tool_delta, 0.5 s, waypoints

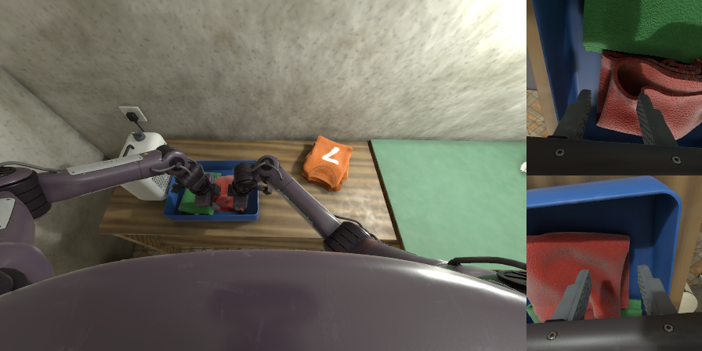R -97 715 294, -21 98 2, -1 2 -100, 48. L -179 715 297, 21 98 2, 1 -2 100, 47. Base. Head 0 60. Camera 778, 0 87 50, 100 0 0

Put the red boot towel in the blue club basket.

R509501541500499500500 L507499543 B500500500 E500500
